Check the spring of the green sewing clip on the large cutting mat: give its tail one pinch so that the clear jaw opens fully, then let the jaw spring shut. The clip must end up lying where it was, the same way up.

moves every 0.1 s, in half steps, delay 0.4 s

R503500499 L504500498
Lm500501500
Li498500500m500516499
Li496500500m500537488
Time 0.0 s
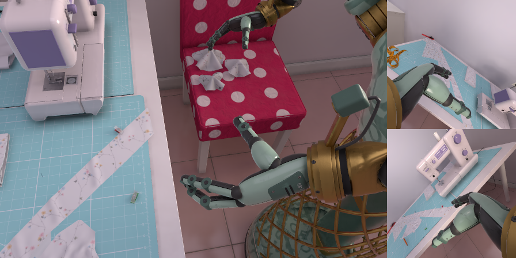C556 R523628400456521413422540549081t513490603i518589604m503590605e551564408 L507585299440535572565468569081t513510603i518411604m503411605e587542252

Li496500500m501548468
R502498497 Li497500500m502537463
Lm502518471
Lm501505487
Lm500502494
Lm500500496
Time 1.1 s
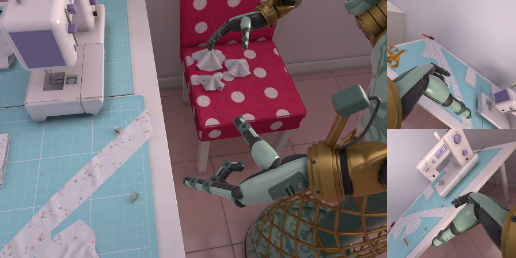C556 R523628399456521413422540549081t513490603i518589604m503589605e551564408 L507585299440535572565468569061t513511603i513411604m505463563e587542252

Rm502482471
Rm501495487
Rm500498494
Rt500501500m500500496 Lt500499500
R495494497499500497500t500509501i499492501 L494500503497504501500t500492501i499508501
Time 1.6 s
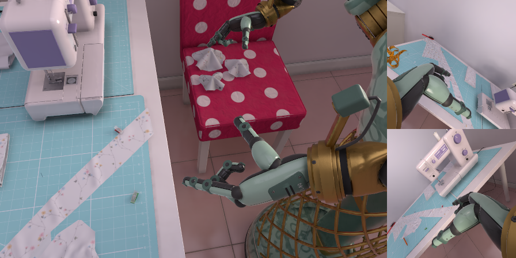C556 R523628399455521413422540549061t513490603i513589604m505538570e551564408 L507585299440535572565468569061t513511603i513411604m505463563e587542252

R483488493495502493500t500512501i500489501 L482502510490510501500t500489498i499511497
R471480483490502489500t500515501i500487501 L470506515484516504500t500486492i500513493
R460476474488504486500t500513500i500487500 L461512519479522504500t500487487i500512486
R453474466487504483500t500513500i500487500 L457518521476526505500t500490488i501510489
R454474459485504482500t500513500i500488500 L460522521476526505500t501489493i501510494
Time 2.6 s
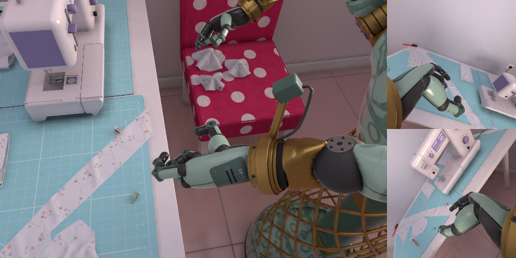C556 R508620389456516412434561544022t513515605i513563605m505537563e548553393 L493591307458551575583488555024t514486591i514436592m505463563e575544261

R477484429486504485500t500504500i500496500 L472540516476526505500t500499500
R482486427487504483500t501518495i502483494m500500498 L473540514476524505500t500500499i500501500
R488488426485504482500t500504499i500495499m500500501 L476542514476524505500t501496499i501505499m500500498
R495490425485504482500t499495501i499506501e512488479 L478544515475524506500t501497500i500501500m500500499
R499494427487504483500e518486517 L478544515475524506500t501496500i501503499
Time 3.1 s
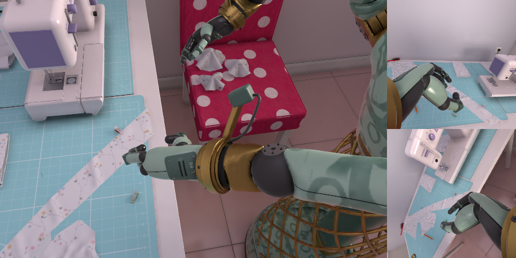C556 R498615371454511412447576537013t513521604i513556605m505537562e550547378 L484602313474567569594502534017t513482591i514441592m505463563e564551268

R503494435487502483500i499508502e515490546 L482540515479524504500t500499500i499498500m500500501
R507494444488502486500e508498546 L485536514481520505500i500498500
R509496457490502489500e498504531 L488530509484516504500t500501500
R508498467493500491500e494506518 L493524505487512502500
R506500478496500495500e494508510 L499514502492508502500
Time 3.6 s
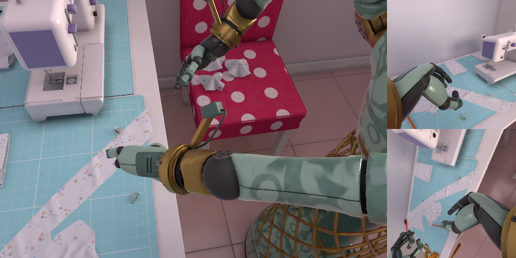C556 R495613351452507412463589527012t512522604i513556605m505537562e555543377 L477615317486581557599511509012t514478590i515444591m505463562e555561276

R506500490e494506506
L504500498
hold
hold
hold
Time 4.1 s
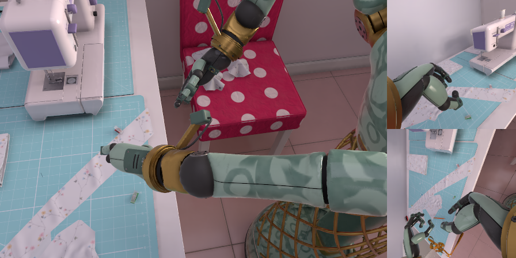C556 R496612343451505413470593522014t512521604i513557605m505537562e556543382 L475620318490586550599514497014t514479590i514442591m505463562e552567280

hold
L506500497
R505500496 L509498496
R507500495 L511498497
R506500497
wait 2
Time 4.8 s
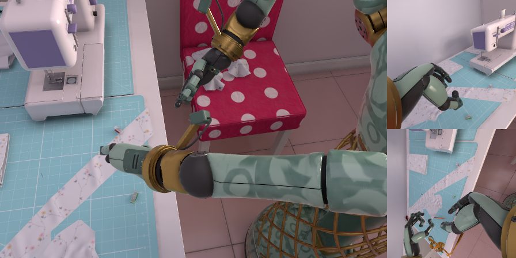C556 R496612343452505413469593522014t512521604i513557605m505537562e555543382 L475620318489586550599514497014t514479590i514442591m505463562e552567280

R493492489501496494500 L503496495503498499500
R484484477503494488500 L501490494505498499500
R479478476503494488500 L501488494505498499500
R468472484505496487500e470608603 L501490494505496499500
R454468484506496482500 L499490490506496497500
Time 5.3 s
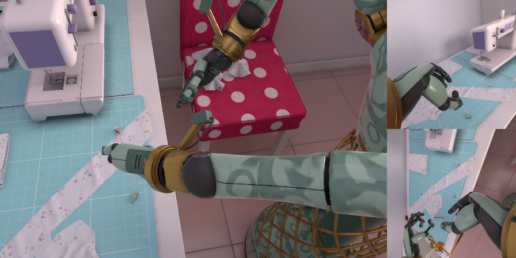C556 R496612342453506412471593522014t512521604i513557605m505537562e556544386 L475620318489586551599514498014t514479590i514442591m505463562e552567280

R458476469503492479500 L496492486509496496500
R468486463503492483500 L497500485
R481492473502494489500 L500504488504498500500
R495496488
L509498501500500500500
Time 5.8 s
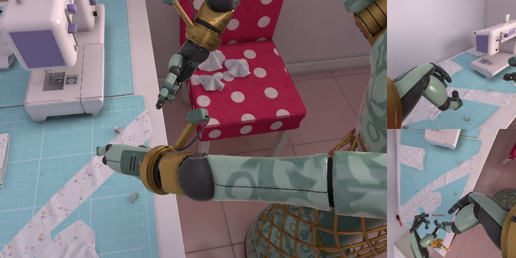C556 R485605336460517410485596524014t512521604i513557605m505537562e548563404 L473617317490583556599511502014t514479590i514442591m505463562e552567279

R505498503
L507500500
hold
hold
hold
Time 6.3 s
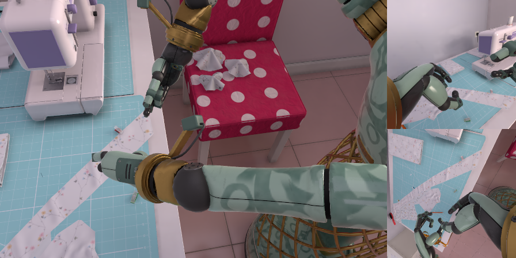C556 R482604333463519409489596524014t512521604i513557605m505537562e545565401 L473617316490582557599511503014t514479590i514442591m505463562e552568278

hold
R504504500 L507504500
R504514500e493522496 L507514500e496526507
R505526499e493536496 L505524499e496538507
R504534498e494542494 L504534498e497546505
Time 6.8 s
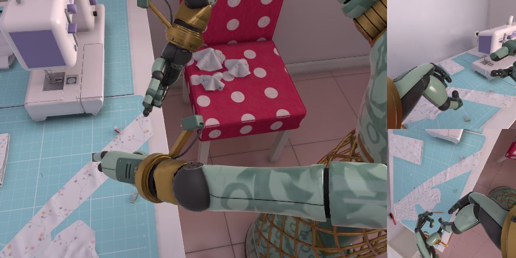C556 R482604333463519409489596525014t512521604i513557605m505537562e545564400 L473618315490582557599511503014t514479590i514442591m505463562e552568278

R504542498e494544494 L506544497e496552502
R504550498e494550494 L506550497e495558501
R504550498e493552496 L506550497e495558501
R505544499e493548496 L505544499e495554504
R505536499e496544495 L505538499e497548505
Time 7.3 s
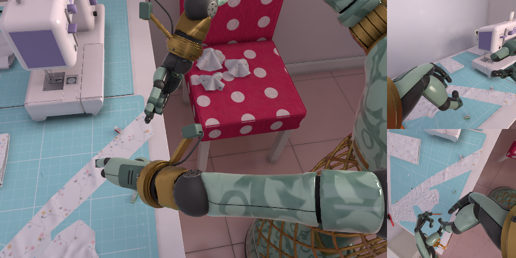C556 R482613333463519409489596525014t512521604i513557605m505537562e545573400 L473626316490582557599511503014t514479590i514442591m505463562e552576278

R505536499e494544494 L508538498e497548505
R505540499e494546494 L508540498e497550505
R504542498e494546494 L505540499e495554504
R503542499e494546494 L504542498e495554504
R503538499e496546495 L505540496e497550505
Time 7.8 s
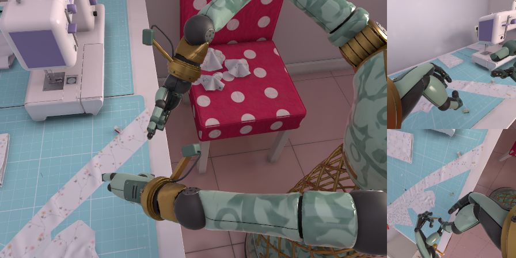C556 R482625333463519409489596525014t512521604i513557605m505537562e545584401 L473638316490582557599511503014t514479590i514442591m505463562e552588278

R504540498e496548495 L505540499e497550505
R505540499e494548494 L507540500e496552502
R504542500e496548495 L505542499e496552502
R503542499e494546494 L505542499e495552504
R504540498e494546494 L505540499e497550505
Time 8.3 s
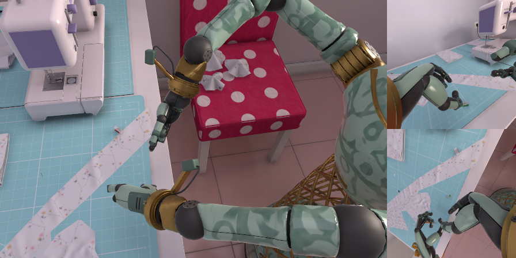C556 R482638333463519409489596525014t512521604i513557605m505537562e545596400 L473651315490582557599511503014t514479590i514442591m505463562e552600278

R504540498e496546495 L506542497e498550503
R503540499e496548495 L506540497e496552502
R503536499e496546495 L505534499e497548505
R505526499e498540496 L504526498e499542506
R505514499e496526495 L505516499e497530505
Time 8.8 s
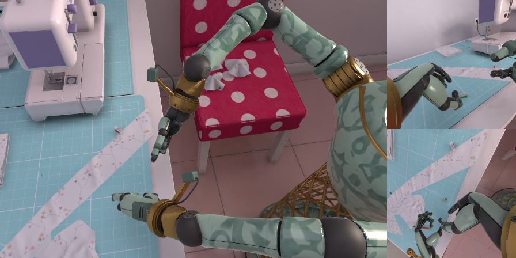C556 R482649333463519409489596525014t512521604i513557605m505537562e545608400 L473662315490582557599511503014t514479590i514442591m505463562e552612278

hold
L505500499
hold
hold
L495512513500498500500
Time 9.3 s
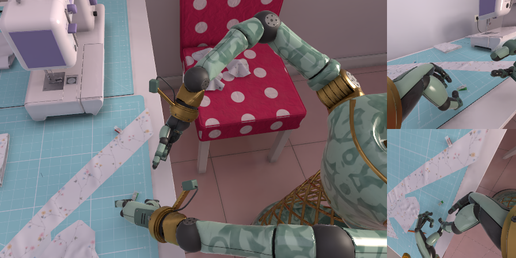C556 R482655333463519409489596525014t512521604i513557605m505537562e545615400 L473668315490582557599511503014t514479590i514442591m505463562e552619278

L487522527
L487530527500498500500
L491534523502498501500
L498530515
L503524506
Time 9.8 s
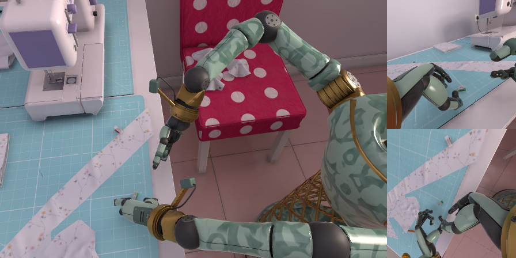C556 R482655333463519409489596525014t512521604i513557605m505537562e545615400 L470671319490582557599510503014t514479590i514442591m505463562e551623282

L507514500
hold
Lt499501501
hold
Lt498502501
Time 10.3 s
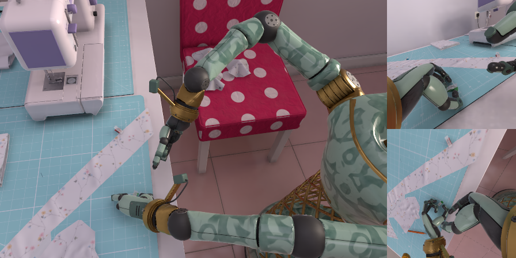C556 R482655333463519409489596525014t512521604i513557605m505537562e545615400 L468677322489581557599511504013t515478590i514442591m505463562e549631286

hold
Lt499497501i500504500
L507504500
Li500505501
Lt499497500i500505500
Li500505500
Lt499497500i501505500
Li501505500
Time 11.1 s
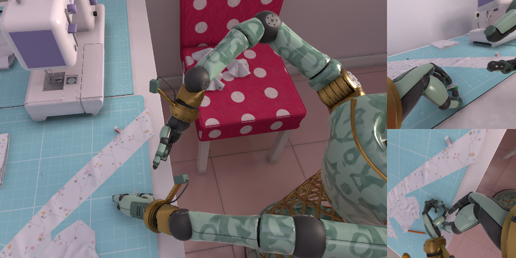C556 R482655333463519409489596525014t512521604i513557605m505537562e545615400 L469677322489581557599511504010t515477590i515445591m505463562e549632286

Lt499497501i501505500
Lt499497501i500505500
Lt499501500i500501499
Lt499498499i500502498m500500499
Lt499496498i501504497m500500497
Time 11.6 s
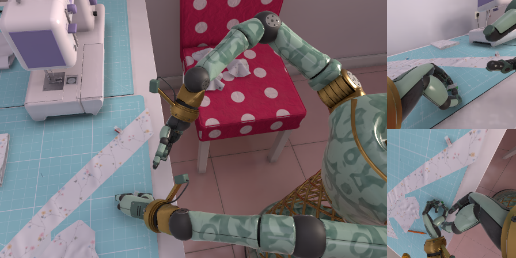C556 R482655333463519409489596525014t512521604i513557605m505537562e545615400 L469677322489581557599510504004t516474590i516452592m505463562e549632286

Lt499495498i501505497
Lt499494498i501506498m500500497
Lm500500497
hold
Lm500500497
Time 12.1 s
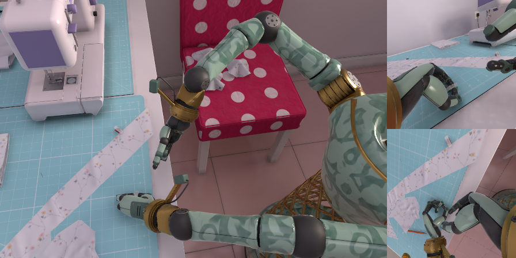C556 R482655333463519409489596525014t512521604i513557605m505537562e545615400 L469677322489581557599510504002t516473590i516454591m505463561e549632286

R502500497 L505500499
R498502487 L506486497504502500500
R494504475 L508470491509506501500m500500498
R491506467 L513456478515510502500t500495499i501504498m500500498
R491506460 L522448471521514503500t500497499i500502499m500499498
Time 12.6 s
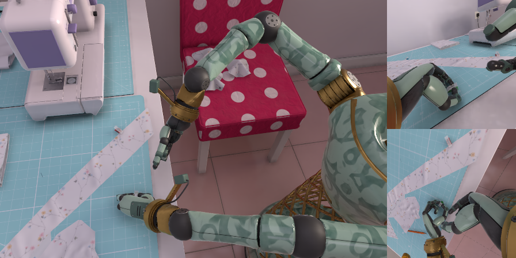C556 R482655333463519409489596525014t512521604i513557605m505537562e545615400 L469677322489581557599510504002t516473590i516454592m505463556e549632286

R490506462 L524452468523514504500m500499500
R491506467 L523462469520512505500i500503498m500500501
R495506476 L520472474515510502500
R497504485 L517482480511508502500
R501500491 L513492489i500502499m500500501
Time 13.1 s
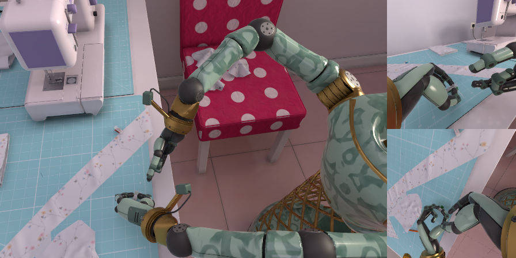C556 R478657324463519409489596525014t512521604i513557605m505537562e541616392 L471665317494571570599512496002t515473590i516454592m506462554e550627276

hold
R503500499 L507498500
hold
hold
hold
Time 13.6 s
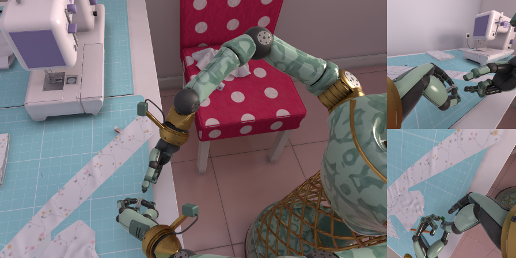C556 R477657320463519409489596525014t512521604i513557605m505537562e539616388 L473661313497565576599514492002t515473590i516454592m506463555e551626270

hold
R504498500
L506500501
hold
R504500500 L507500500
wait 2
R501502491
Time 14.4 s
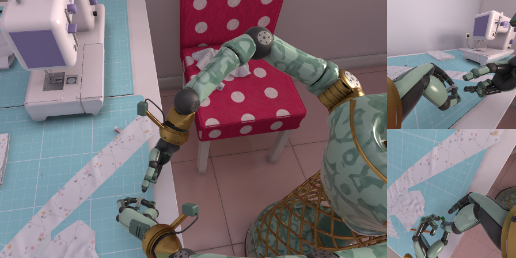C556 R477657320463519409489596525014t512521604i513557605m505537562e539616388 L473661314497565576599514492002t515473590i516454592m506463556e551626270

R498506483
R498508480
R499508481
R499504486
R499502490
R501500494
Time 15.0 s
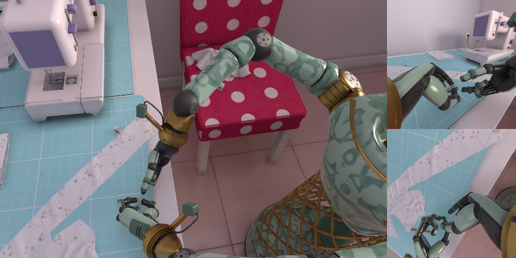C556 R476658318463519409489596525014t512521604i513557605m505537562e538617385 L473661313497565576599514492002t515473590i516454592m506463556e551626270

R504500498
hold
hold
Rt500505500i500495500
hold
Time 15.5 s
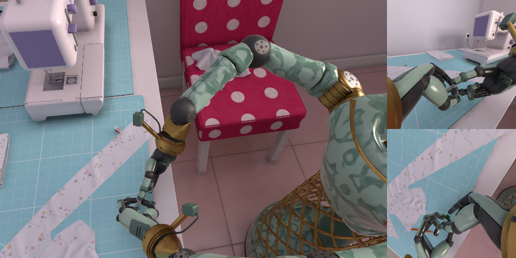C556 R475659315463519409489596525014t512521604i513557605m505537562e537618383 L473661313497565576599514492002t515473590i516454592m506463556e551626270

Rt500505500i500494500
Rt500504500i500494500
Rt500504500i501494500
Rt500504500i501494500
Rt501505499i501494498
Rt502517494i503482492m500500498
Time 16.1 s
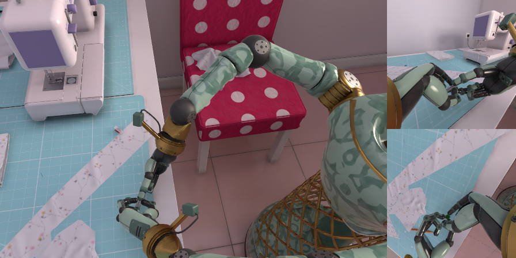C556 R475659315463519409489596525006t512525604i513552606m505537562e537618383 L473661313497565576599514492002t515473590i516454592m506463556e551626270

Rt504528487i506472484m500500497
Rt504531484i507470482
Rm500500497
Ri506472483m500500497
hold
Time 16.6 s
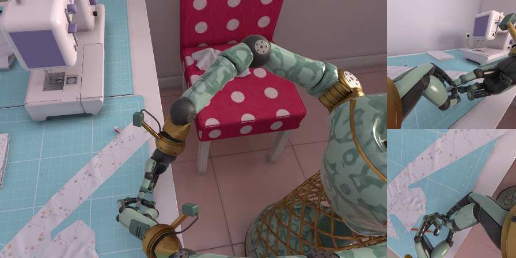C556 R475659315463519409489596525000t513530604i514546605m505537561e537618383 L473661313497565576599514492002t515473590i515454592m506463556e551626270

Rm500500497
hold
Rt502514494i503484493m500500499
Rt500499500i500499500m500500501
Rt500498500i500501500m500500502
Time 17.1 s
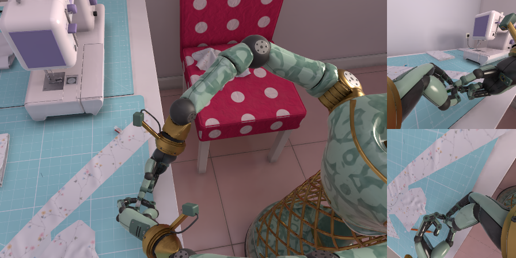C556 R475659315463519409489596525000t513532603i514546605m505537557e537618383 L473661313497565576599514492002t515473590i515454592m506463556e551626270

Rt500498500i500502500
Rt500499499i500501499
Rt500494500i500506499m500500501
Rt500493500i499508499m500499503
Rt500493501
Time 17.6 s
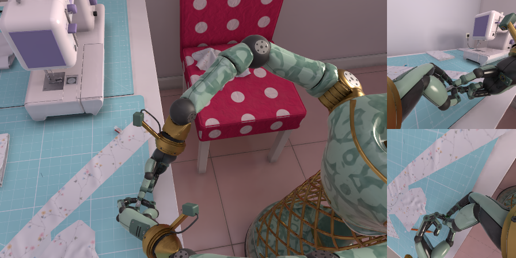C556 R475659315463519409489596525003t513528604i513550606m505537557e537618383 L473661313497565576599514492002t515473590i515454592m506463556e551626270

Rt500497501m500499503
Ri500501501m500500502
hold
hold
hold
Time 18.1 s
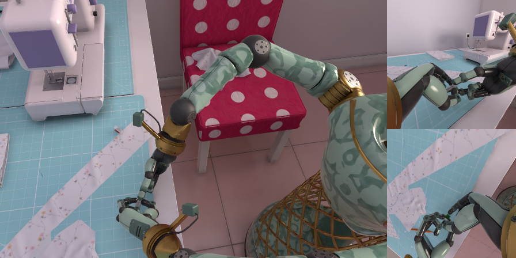C556 R475659315463519409489596525013t512521604i513557605m506536560e537618383 L473661313497565576599514492002t515473590i515454592m506463556e551626270

hold
R508498510
R514494524
R521490540 L503508511494496499500
R526486555 L492524530483488497500
R528484563e519500558 L487538541474484496500
R528484563 L488548540473482495500t501497499
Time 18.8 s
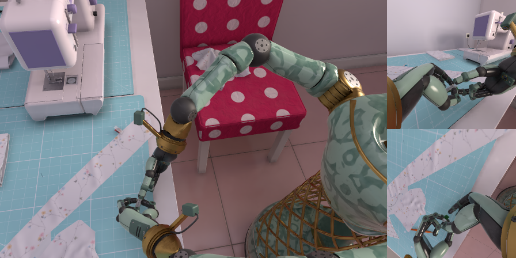C556 R476659318463519409489596525014t512521605i513558606m506536562e538617386 L473661313497565576599514492002t515473590i515454592m506463556e551626270

R524484558 L493546528478484499500t501496498i500503498
R522486550 L499538513487490499500i501504498m500500499
R522486538 L503528502494496499500i501503498
R518490529 L506520497497498501500t500497499i500502499
R511494516 L508512498
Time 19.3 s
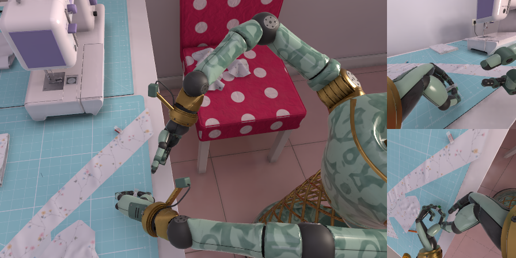C556 R483655334463519409489596524014t512521605i513558606m506536562e546615401 L469672322490580560599510502002t515473590i515454592m506463556e549628284

R506496506 Lm500500501
hold
hold
L508500498
hold
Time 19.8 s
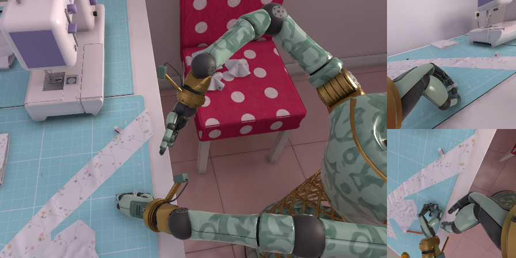C556 R486652341463519409489596525014t512521605i513558606m506536562e550615407 L468677323489581557599510504002t515472590i515453592m506463555e549631286

hold
Lt500499500i500502500
Lt500501500i500501500
Lt500502500i500499500
Lt500503500i500497499
Lt500504500i500496499
Lt499508501i499489499m500500502
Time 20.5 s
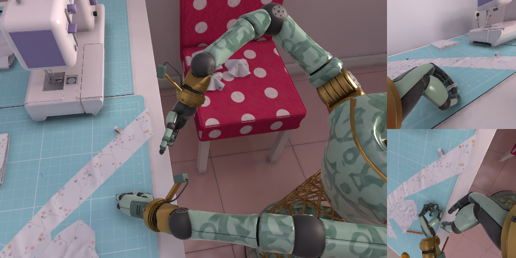C556 R486652341463519409489596525014t512521605i513558606m506536562e550615407 L468677323489581557599510504002t516473590i515453593m506463556e549631286

Lt498511501i498489500m500501504
Lt498511501i499492500m500500505
Lt497509500m500500504
Lt497507501m500500503
hold
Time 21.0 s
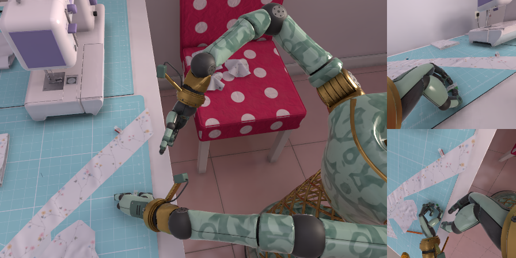C556 R486652341463519409489596525014t512521605i513558606m506536562e550615407 L468677323489581557599510504013t516479590i515444591m506463557e549631286

hold
Lt498503500
Lt498502500
L506494497
L509478493t498501500
L510458487t500498500
L510442483t501494500
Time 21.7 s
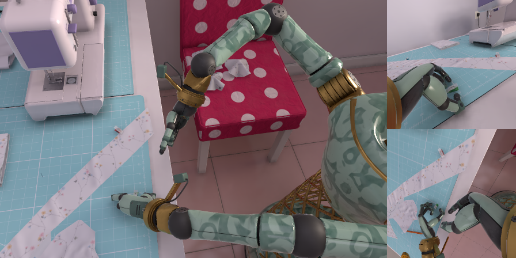C556 R486652341463519409489596525014t512521605i513558606m506536562e550615407 L468676323489581557599510504021t514486590i514440592m506464562e549631286

L511436481
L512436479
L510440478
L509448480
L510458483
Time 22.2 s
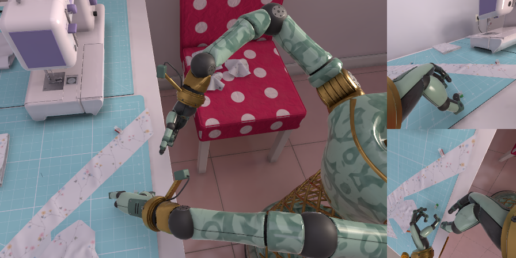C556 R486652341463519409489596525014t512521605i513558606m506536562e550615407 L469665320489581557599510504018t514483591i514440592m506464562e551622284

L510468487
L508478491
hold
hold
hold
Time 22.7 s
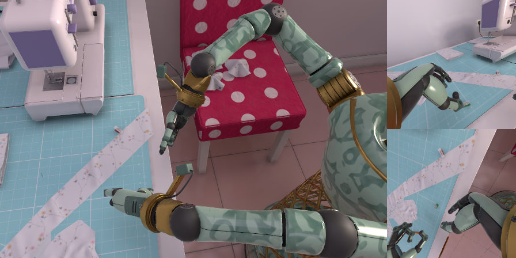C556 R486652341463519409489596525014t512521605i513558606m506536562e550615407 L470651315489581557599510504017t514481590i514440592m506464562e553615282

hold
hold
hold
hold
hold
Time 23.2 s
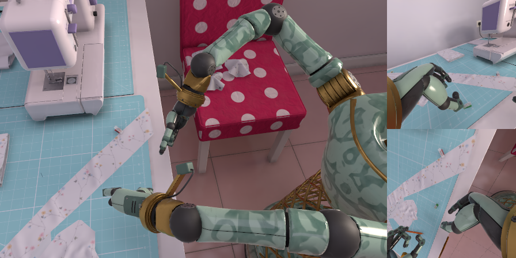C556 R486652341463519409489596525014t512521605i513558606m506536562e550615407 L470650315489581557599510504017t514481590i514440592m506464562e553615282

hold
hold
hold
hold
hold
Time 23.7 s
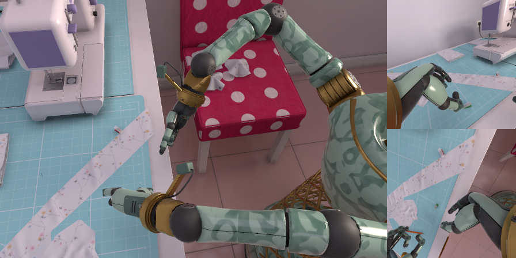C556 R486652341463519409489596525014t512521605i513558606m506536562e550615407 L470650315489581557599510504017t514481590i514440592m506464562e553615282

done
